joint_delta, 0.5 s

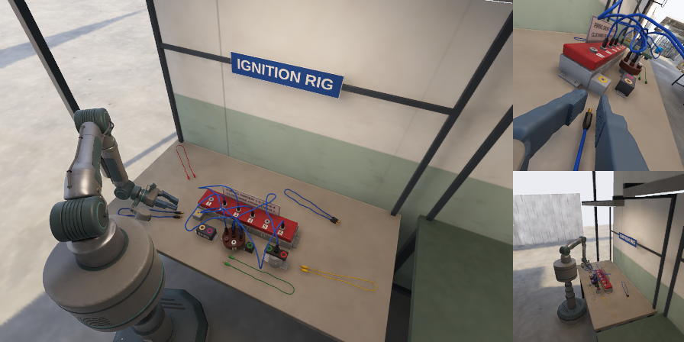R joints -17 74 114 -73 65 3, 389 -115 60, -5 -93 -38, -100 2 9, 20. Torso joints 330. Base. Camera -422 -559 1179, 70 4 -71, 7 -100 2

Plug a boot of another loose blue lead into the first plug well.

R503500500497500500500
